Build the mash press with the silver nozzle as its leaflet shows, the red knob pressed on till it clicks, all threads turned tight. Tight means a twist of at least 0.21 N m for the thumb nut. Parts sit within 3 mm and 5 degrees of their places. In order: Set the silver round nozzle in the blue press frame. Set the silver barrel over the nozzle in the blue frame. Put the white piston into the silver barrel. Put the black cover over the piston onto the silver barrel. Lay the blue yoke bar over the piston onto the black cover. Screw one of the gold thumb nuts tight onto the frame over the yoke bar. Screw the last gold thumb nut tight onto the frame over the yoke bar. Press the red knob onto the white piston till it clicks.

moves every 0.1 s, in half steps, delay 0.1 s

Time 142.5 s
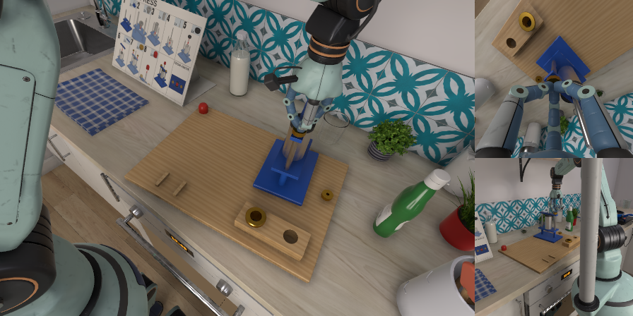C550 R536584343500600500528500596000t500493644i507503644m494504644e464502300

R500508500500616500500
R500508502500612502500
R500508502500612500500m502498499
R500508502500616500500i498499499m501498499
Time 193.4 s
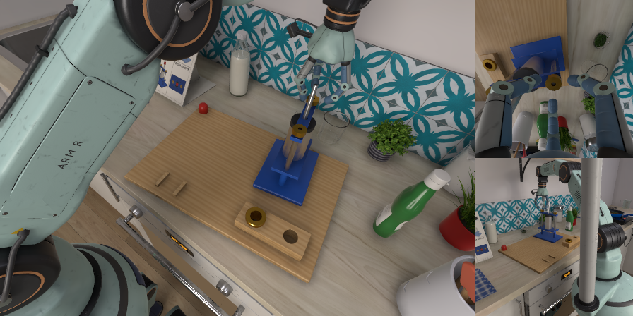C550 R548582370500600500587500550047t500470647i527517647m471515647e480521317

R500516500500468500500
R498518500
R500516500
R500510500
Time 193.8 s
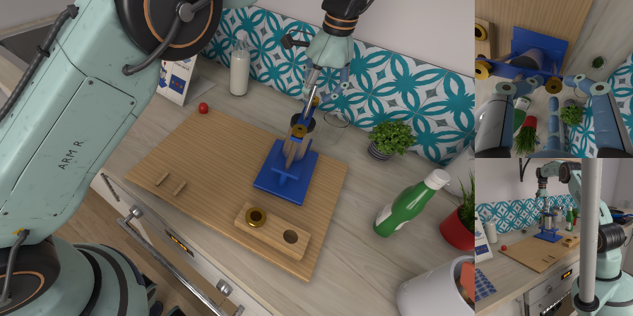C550 R548585370500600500565500576039t500472647i524514647m476514647e480521317

hold
hold
Rt500504500i498499500m503499500
Rt500506500i491494500m509495500
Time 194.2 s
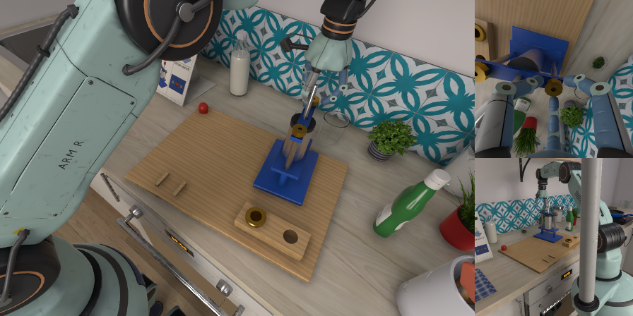C550 R548586370500600500565500576039t500473647i524514647m476514647e480521317

Rt500506500i491495500m505497500
Rt500506500i495497500m505497500
Rt500503498i497498498m504498498
Rt500510495i487493493m514492493
Rt500517491i479488486m522487486
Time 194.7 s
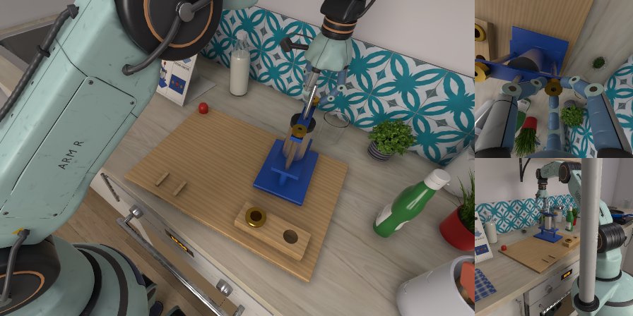C550 R548586370500600500565500576026t500479647i518510647m481511647e480521317

R500500500500514500500t500520490i476486484m525485484
R500498500500536500500t500520490i475486484m526486484
R500498500500548498500m525485484
R500498500500552498500
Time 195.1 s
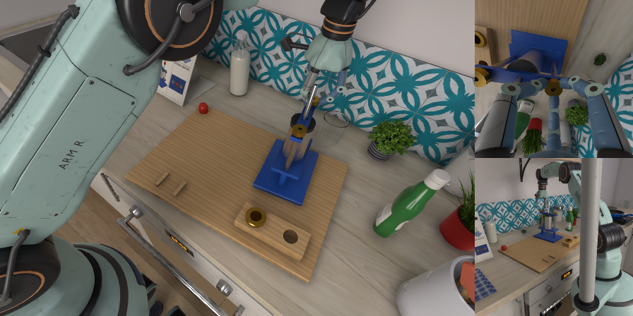C550 R548587370500600500574500568023t500480646i517509646m484511646e480521318

R498498500500550500500
R500498500500550500500
R500498500500552500500i473489484m523483484
R498498502500550500500
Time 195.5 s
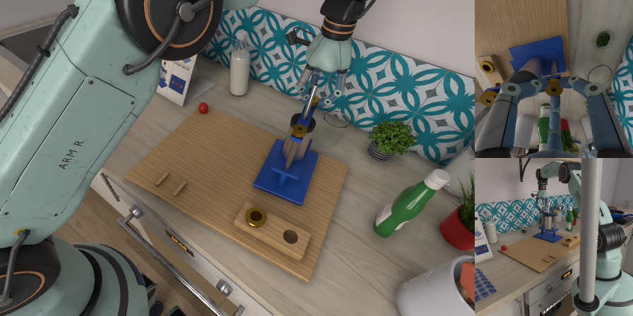C550 R548587370500600500594500535023t500480646i518507646m485512646e480521317

R500498502500550500500i471491483m521481484
R500498502500552500500
R500498502500542498500i471493483m520479484
R500498502500526498500
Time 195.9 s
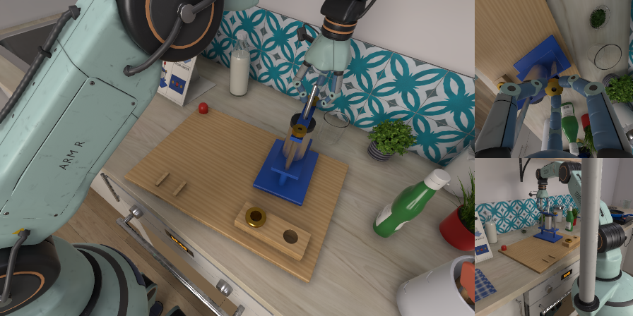C550 R548587370500600500600500494023t500480646i519506646m486513646e480521318

R500498500500520500500i470495484m519477484
R500498498500518500500i472496485m519475483
R498498498500518500500
R498498498500518500500t501520489i471499485m519473483
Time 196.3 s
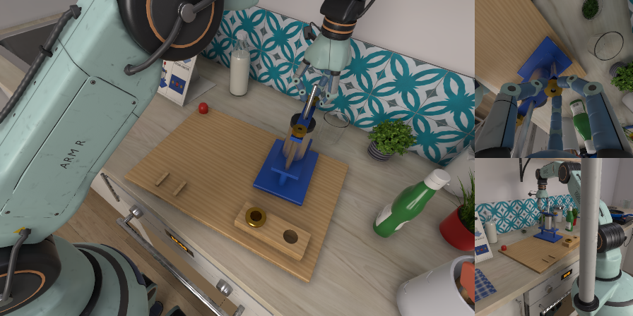C550 R548587371500600500598500481022t500481646i517504645m486515646e480521318

R498498498500518500500
R498500498500498500500t501520490i470501486m517471483
hold
Rt501519490i470502485m517469482
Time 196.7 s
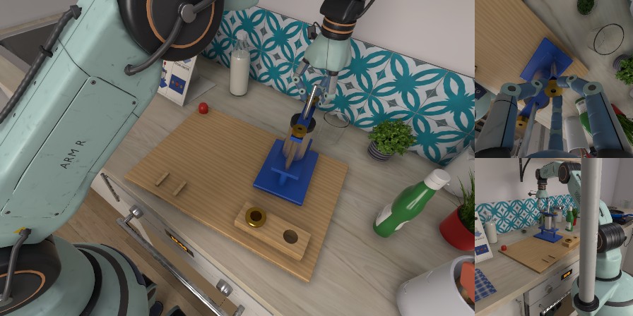C550 R548587371500600500597500475022t500481646i517504645m486515646e480522318

R500500498500500500500
hold
Rt501515493i477499489m516476486
R498496498t500505498i493500497m506493497
R498490498t500499500i501500500m499501500
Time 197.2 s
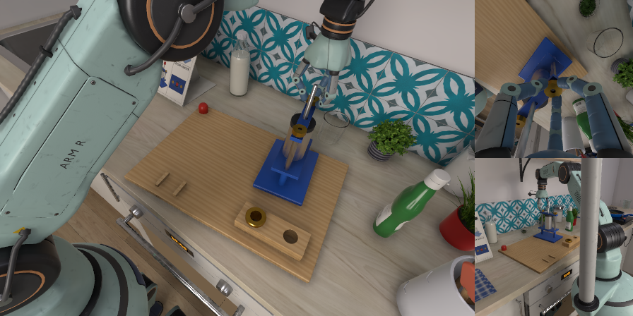C550 R548587371500600500597500476022t500481646i516505645m485515646e480522318

R498472498t500497500i503502500m497501500
R496452502500500500500t500495500i503503500m496501500
R478452522500494500500t500483500i515511501m485505500
R458468547500488500500i514511501m485504500
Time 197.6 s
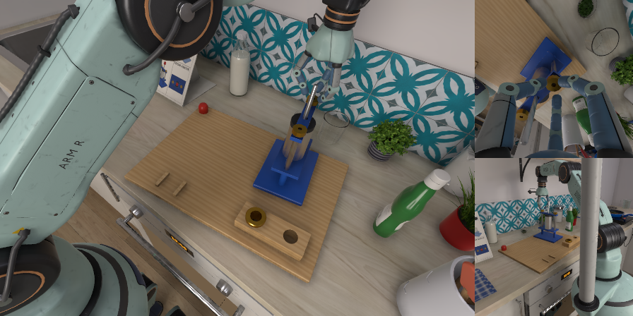C550 R548581371500600500597500476028t500477646i519506645m483516646e480521318

R443500564500482500500t500490500i510509500m488502500
R437532568500478500500i504505500
R435548569500476502500
R435550569500476502500t500499500
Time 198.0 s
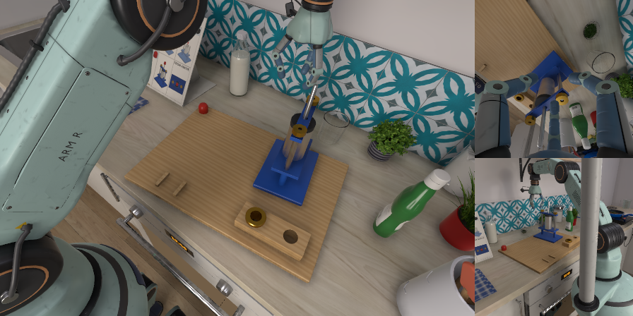C550 R537580383500600500599500488058t500463646i532517646m468519647e475521323

R431552569500476500500
R429550565502476500500
R427552559502476500500
R426552555502476500500
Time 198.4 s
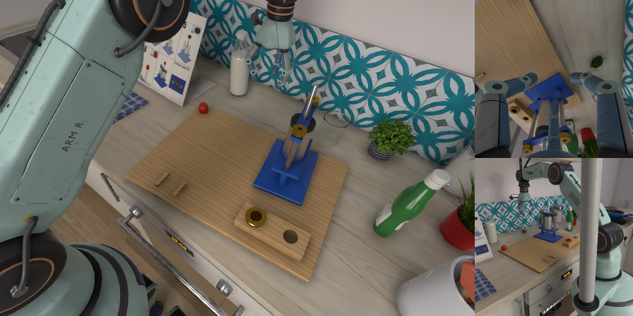C550 R520593400500600499600500509059t500462646i532518646m467519647e468523332

R422552548500476500500
R419554544500476500500
R417554538502476502500
R415556534502476502500
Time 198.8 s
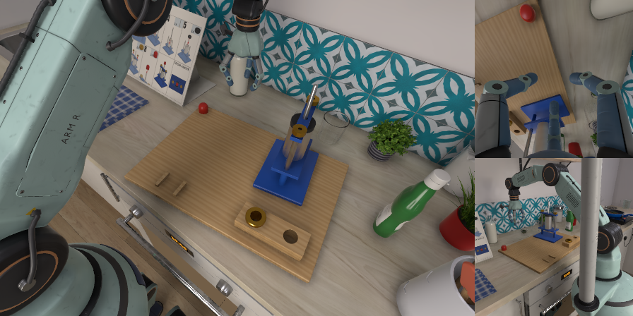C550 R505603409501600499597500524059t500462646i532518646m467519647e462524336

R414556528500476500500
R414554524500478500500
R416554524502478500500
R424552521502478500500
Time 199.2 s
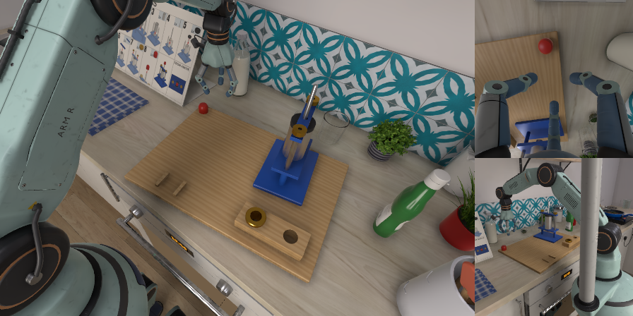C550 R484617416500600499590500543059t500462646i532518646m467519647e453525341

R449546512500486502500
R477538506500494502500
R494522504
R500506500
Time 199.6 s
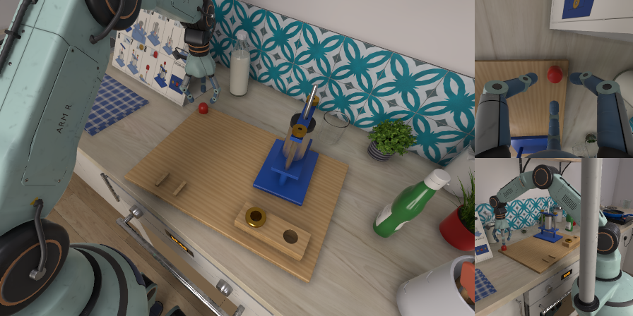C550 R475625419500600499586500551059t500462646i532518646m467519647e451527344

hold
hold
hold
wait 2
R500522500t500504500i496498500m504497500
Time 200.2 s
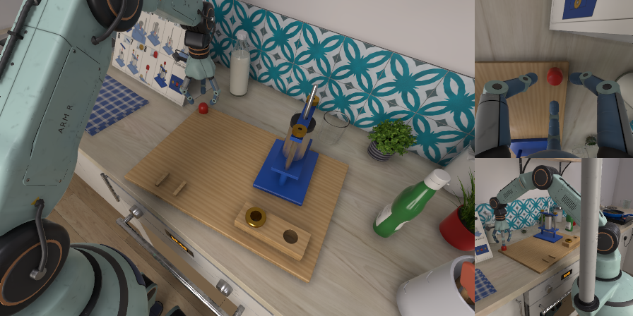C550 R475626419500600500586500551059t500462646i532518646m467519647e451528344

R500544502
R500548502t500504500i496498500m504497500
R500540500t500504500i496498500m504497500
R500524500t500504500i496498500m504497500
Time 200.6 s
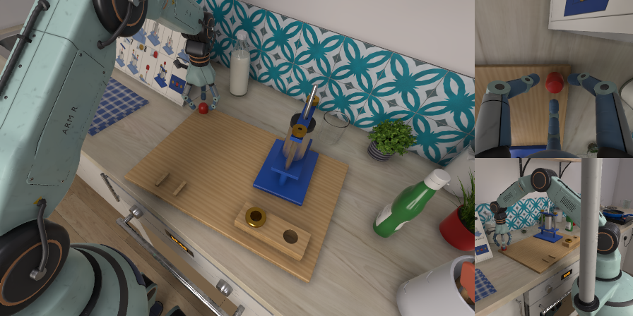C550 R475633419500600499586501551051t500466646i529516646m471517647e452531346

Rt500504500i496498500m504498500
Rt500504500i496498500m504498500
Rt500504500i496498500m504498500
Rt500504500i496498500m504498500
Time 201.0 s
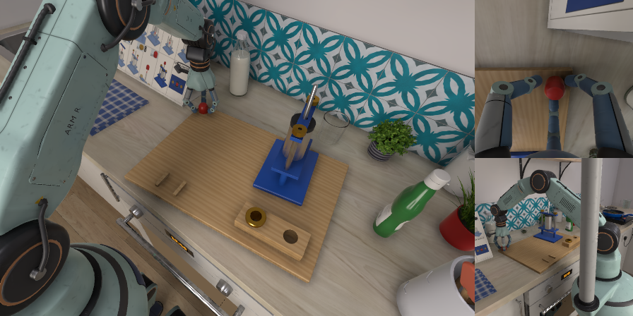C550 R475636419500600500586500551041t500471646i524514646m475514647e452532347

Rt500504500i496498500m504498500
Rt500504500i496498500m504498500
Rt500504501i501500500m501500500
Rt500504501i501500500
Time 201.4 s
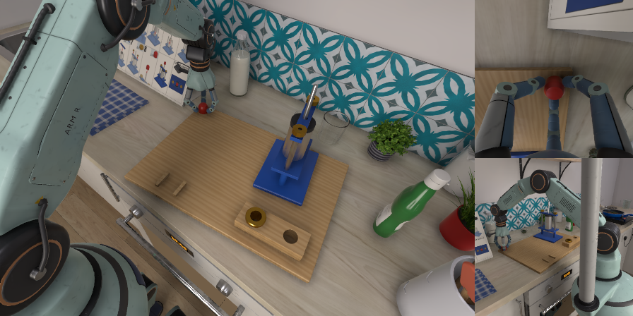C550 R475636419500600500586500551032t500476646i521512647m479512647e452532347

Rt500503498i493496497m507496497
Rt500512494i479488490m520488490
Rt500520489i470483482m529483482
Rt500521489m529484482
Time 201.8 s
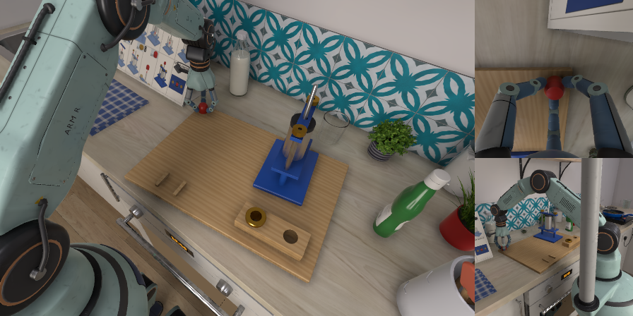C550 R475636419500600500586500551029t500478646i520511646m480511646e452532347

Rt500521489i471485482m529486482
R500496500t500521489i471485481m530486481
R500474500t500522488i470484480m530485480
R502446498m531485480
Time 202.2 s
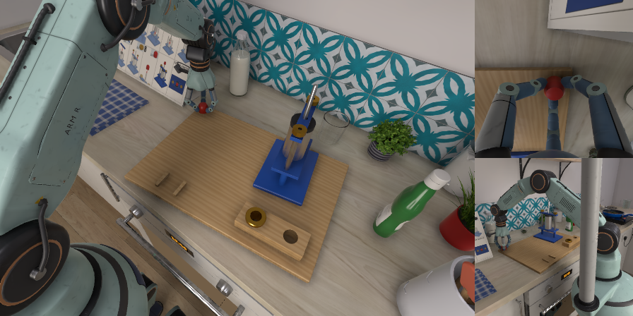C550 R475636419500600500586500551027t500479645i519510646m481510646e452532347

R509420491t500522488i469484479m532485479
R519404481500498500500i468483479
R537410467t500523488i468483478m532484478
R550418454500498500500
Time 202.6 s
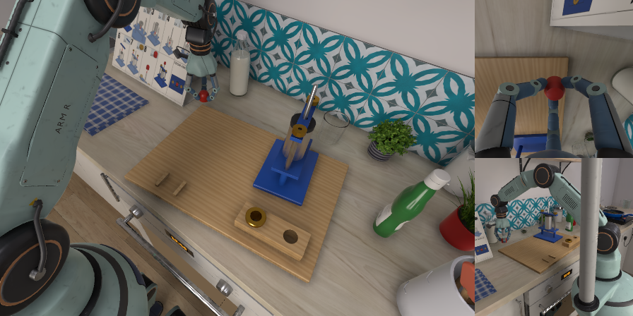C550 R477620417500600500586500552027t500480645i519511646m481510646e451525341

R560428444
R567432439498498500500
R567438439498498500500
R569438439498498500500
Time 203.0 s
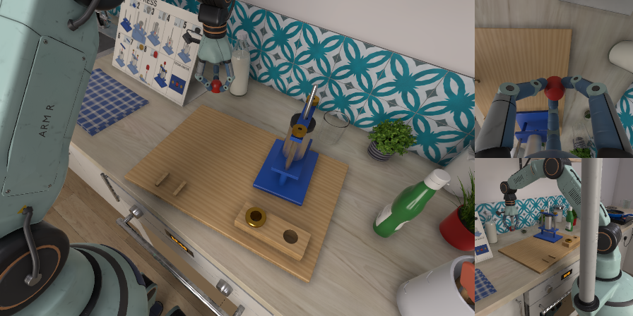C550 R491602404500600500585500553027t500480645i519511646m481510646e455514328

R569438437498498500500
R567438437498498500500t500522488m533485478
R567438437498498500500
R567438439
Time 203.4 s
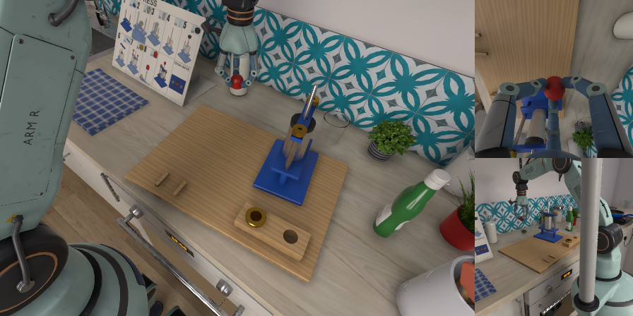C550 R505589390500600500584500555027t500480645i519511646m481510646e458509319

R567438441500498500500
R567438439
R567438437498498498500
R567438437498496498500
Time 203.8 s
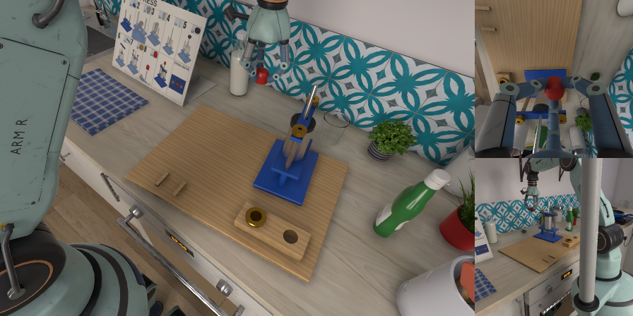C550 R518577378499600501583500556027t500480645i519511646m481510646e461507314

R569440439
R569440437498498500500
R565450439
R560464444500498500500
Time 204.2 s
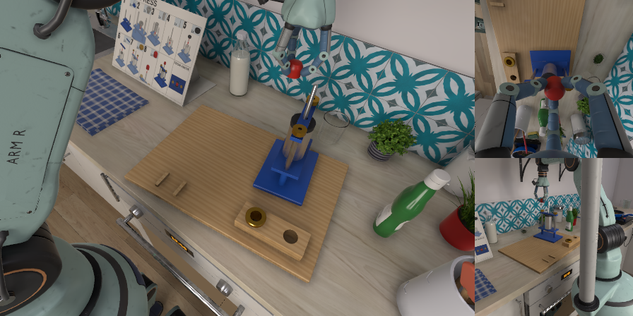C550 R533563364500600500582500558027t500480645i519511646m481510646e466507309

R539498463
R515524485i467484478m533486478
R502522498
hold
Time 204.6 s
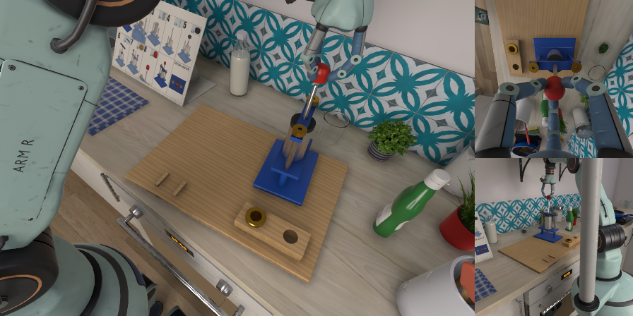C550 R541562356499600501581500558027t500480645i519511646m481510646e471509307

R500502500
hold
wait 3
R500502500
R502506502
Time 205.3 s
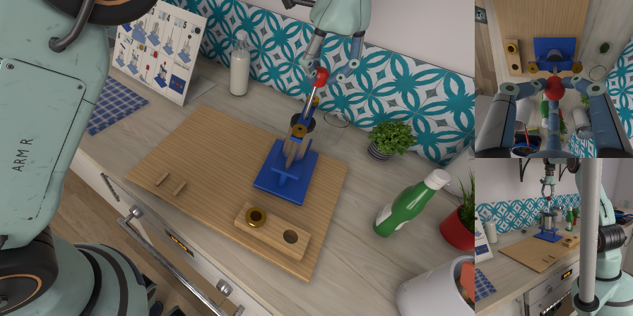C550 R541563356500600500581500558027t500480645i519511646m481511646e471509307

R502508502
R502508502
R500510500
R500510500
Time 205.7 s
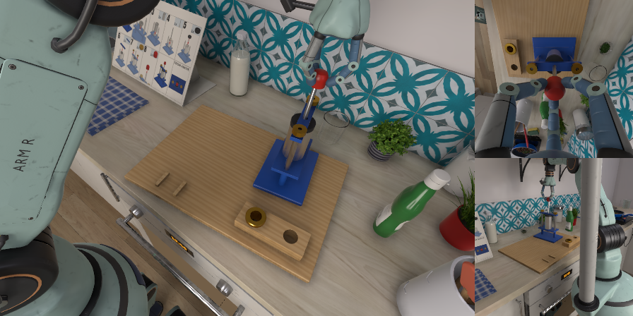C550 R542564356500600500581500558027t500480645i519511646m481511646e471509307

R500510500
R500510500
R500510500i467485478m534486477
R500508500
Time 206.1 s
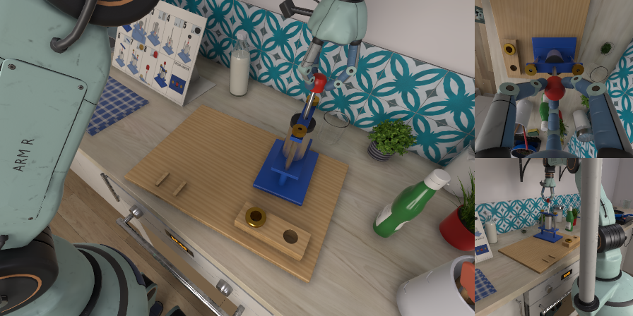C550 R542567356500600500581500558027t500480645i519511646m481511646e471509307

R500508500
R500510500
R500508500
R500500500
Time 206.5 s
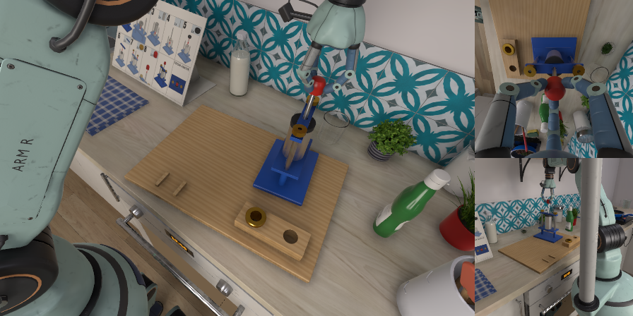C550 R542568356500600500581500558027t500480645i519511646m481511646e471509307

hold
hold
hold
hold
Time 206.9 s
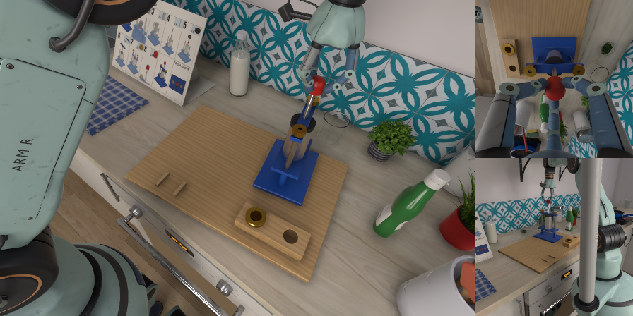C550 R542568356500600500581500558027t500480645i519511646m481511646e470509307

Rt500521489m534486478
hold
R500506500
R500510500
R500514500
R502516500
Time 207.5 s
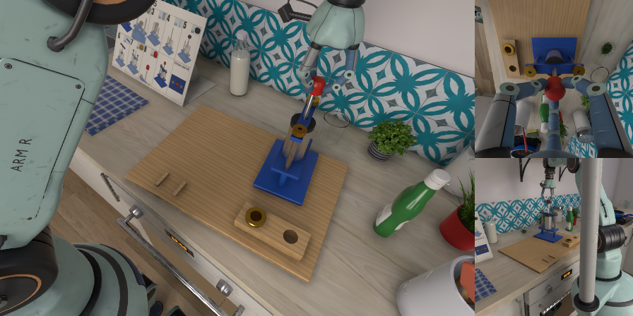C550 R541568356500600500581500558027t500480645i519511646m481511646e470509307

R502516500
hold
hold
R502510500t500514493i475489486m525489486
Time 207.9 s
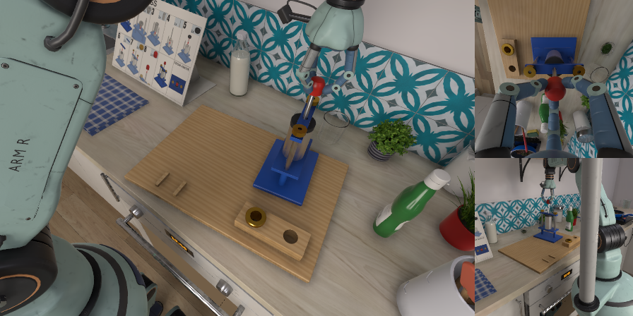C550 R541569356501600501581499558027t500481645i520512646m481511646e470509307

R502506500t500504498i492496497m508497497
R502502500t500499500i501500500m499501500
R500498500t500497500i502501500m498501500
R500494500t500495500i504503500m495503500
R500488500t500480501i515509500m483510500
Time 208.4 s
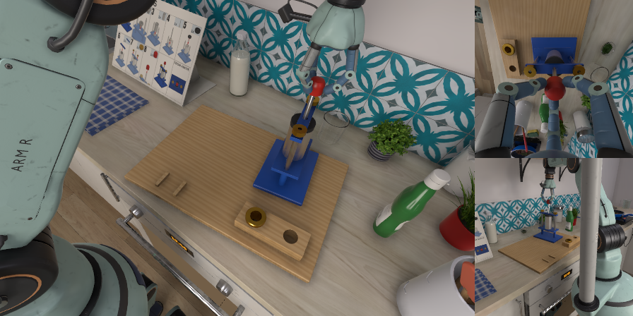C550 R541568356500600500581500558033t500477645i522513646m479512646e470509307

R500472500t500475501i521512500m479513500
R498452498t500481501i516509500m484509500
R489436491i508505500
R473434482
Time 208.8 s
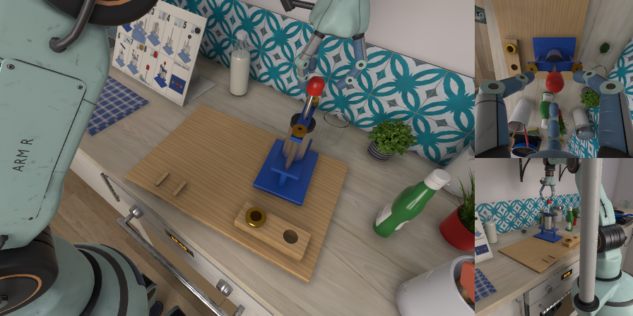C550 R541560356500600500581500558077t500453646i541523646m460523646e470508307

R454448467
R441470458
R447482462
R464490475
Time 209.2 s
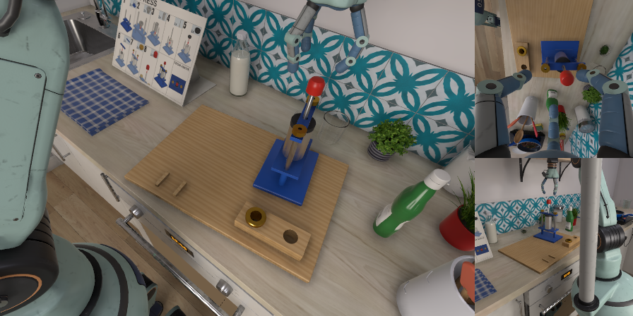C550 R532551350500600501581499558080t500452646i542524647m458524646e462502301

R483496487
hold
R500500500
hold
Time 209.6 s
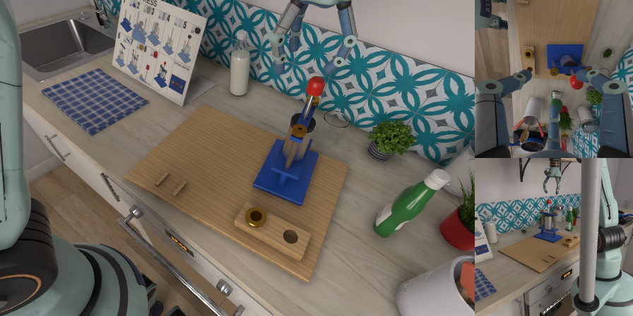C550 R527550346500600500581500558080t500452646i542524647m458524646e456499298

hold
hold
hold
hold
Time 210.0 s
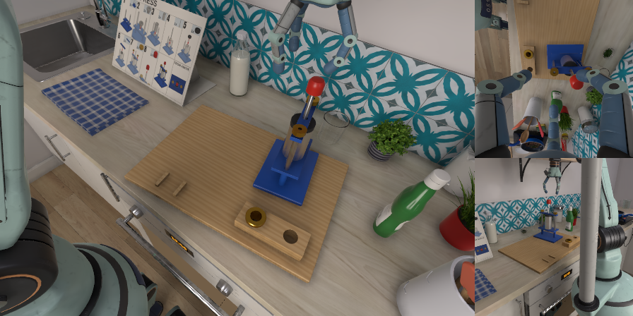C550 R527550346500600500581500558080t500452646i542524647m458524646e457499298

hold
hold
hold
hold
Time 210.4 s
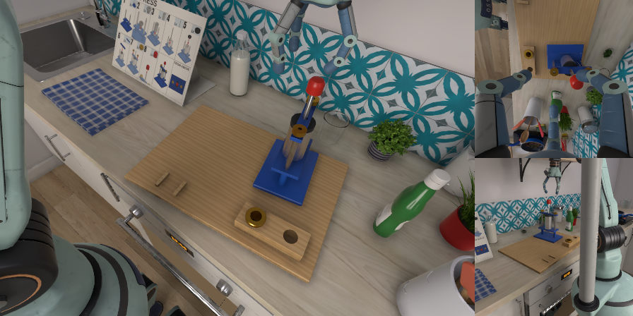C550 R527550346500600500581500558080t500452646i542524647m458524646e457499298

done
